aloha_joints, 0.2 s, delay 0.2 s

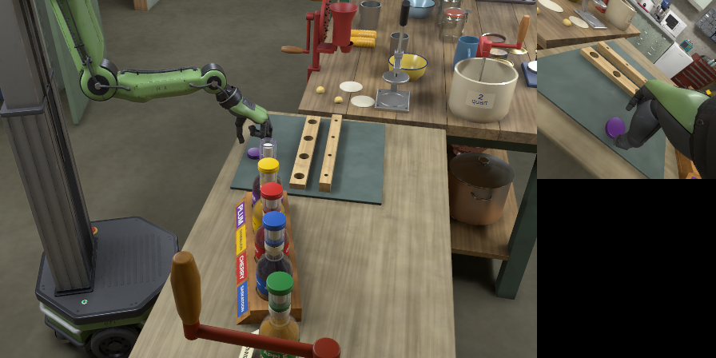R joints 4 9 88 -56 15, 510 -237 63, 0 0 -100, 98 -22 0, 38, tips 15 11 125, 15 83 126, 6 43 74, -10 40 66. Torso joints 869. Base. Camera 306 -1609 941, 14 79 -59, 98 -18 -1
[0.063, 0.156, 1.537, -0.974, 0.262, 0.39, 0.015, 0.011, 0.125, 0.015, 0.083, 0.126, 0.006, 0.043, 0.074, -0.010, 0.040, 0.066, 0.869, 0.000, 0.000, 0.000]

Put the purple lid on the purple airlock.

[0.073, 0.148, 1.430, -0.875, 0.250, 0.32, 0.015, 0.014, 0.125, 0.015, 0.081, 0.126, 0.006, 0.044, 0.074, -0.010, 0.040, 0.067, 0.869, 0.000, 0.000, 0.000]
